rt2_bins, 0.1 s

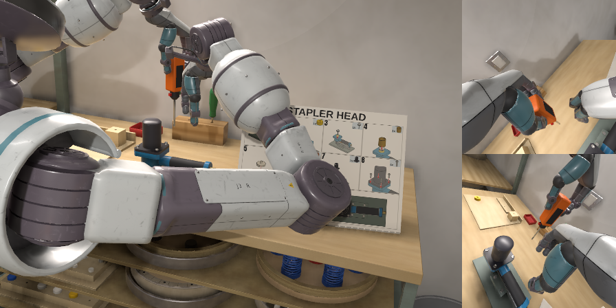R 719 -31 219, 1 3 -100, 76 65 3, 70, tips 21 13 153, 33 103 155, 9 103 154. L 803 86 316, -3 0 -100, -98 18 2, 35, tips 21 -29 153, 33 -84 154, 9 -86 154. Base. Camera -325 -712 594, 82 44 -37, 49 -87 6

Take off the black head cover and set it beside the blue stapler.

0 121 142 130 128 129 131 105 128 128 128 128 128 128 128 128 128 145 136 125 128 128 139 212 128 128 128 128 128 128 128 128 128 128 128 128
